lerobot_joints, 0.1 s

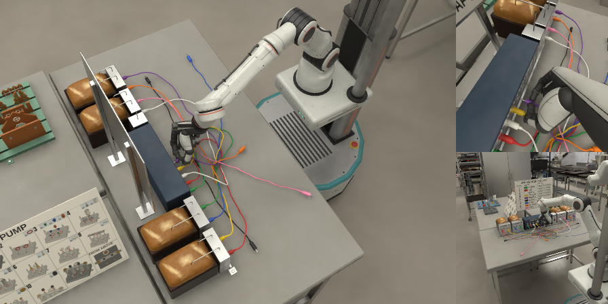R joints -14 30 77 -38 71 103, 769 132 47, 35 41 -84, 0 -90 -44, 0, tips 26 52 155, 27 78 157, 9 64 89, -15 62 79, -31 60 72. Torso joints 351. Base. Camera 1111 930 1583, -29 -42 -86, -86 51 4
{"j1.pos": -14.1, "j2.pos": 30.2, "j3.pos": 77.4, "j4.pos": -38.1, "j5.pos": 70.8, "j6.pos": 103.0, "grip.pos": 0, "thumb_x.pos": 26.2, "thumb_y.pos": 52.0, "thumb_z.pos": 154.6, "index_x.pos": 27.4, "index_y.pos": 78.2, "index_z.pos": 156.8, "middle_x.pos": 9.5, "middle_y.pos": 64.0, "middle_z.pos": 89.1, "ring_x.pos": -14.5, "ring_y.pos": 61.7, "ring_z.pos": 79.2, "little_x.pos": -31.5, "little_y.pos": 59.7, "little_z.pos": 71.9, "t1.pos": 350.6, "forward.pos": 0.0, "left.pos": 0.0, "turn_left.pos": 0.0}

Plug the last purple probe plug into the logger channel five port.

{"j1.pos": -13.9, "j2.pos": 31.1, "j3.pos": 76.3, "j4.pos": -38.1, "j5.pos": 70.6, "j6.pos": 103.0, "grip.pos": 0, "thumb_x.pos": 27.2, "thumb_y.pos": 61.9, "thumb_z.pos": 150.1, "index_x.pos": 27.9, "index_y.pos": 69.2, "index_z.pos": 152.3, "middle_x.pos": 9.5, "middle_y.pos": 64.0, "middle_z.pos": 88.6, "ring_x.pos": -15.1, "ring_y.pos": 61.5, "ring_z.pos": 79.4, "little_x.pos": -30.6, "little_y.pos": 59.2, "little_z.pos": 72.3, "t1.pos": 350.6, "forward.pos": -0.1, "left.pos": 0.0, "turn_left.pos": 0.0}
